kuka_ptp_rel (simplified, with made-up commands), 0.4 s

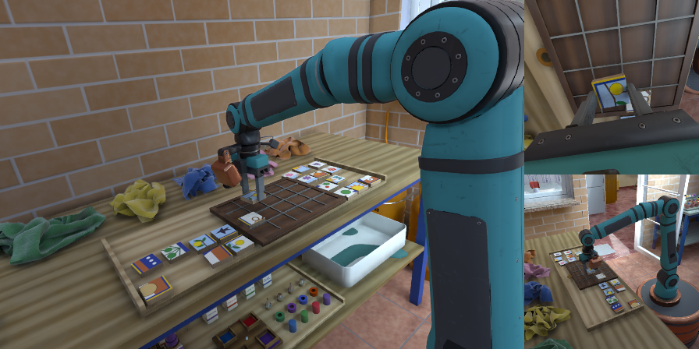R joints 2 5 103 1 72 -103, 692 -23 78, 0 1 -100, -98 -18 0, 53. Camera -20 380 457, 79 -49 -37, -55 -83 -9

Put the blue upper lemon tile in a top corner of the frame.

PTP_REL {A1 7.69, A2 5.17, A3 -6.41, A4 -0.01, A5 1.36, A6 -4.73}
GRIP(43.3)
